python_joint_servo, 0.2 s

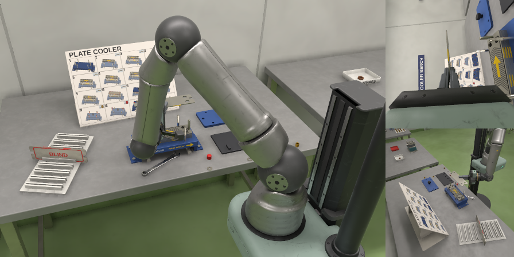R joints 42 40 -3 127 -104 85 -103, 202 -470 210, -50 -86 0, 0 0 -100, 2. Torso joints 553. Camera 461 558 856, -27 -77 -57, -95 32 2
arm.servo_j([0.742, 0.691, -0.056, 2.220, -1.812, 1.476, -1.789])
arm.gripper.move(0.002)
torso.move(0.553)

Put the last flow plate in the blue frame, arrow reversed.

arm.servo_j([0.745, 0.717, -0.052, 2.214, -1.814, 1.483, -1.769])
arm.gripper.move(0.000)
torso.move(0.574)
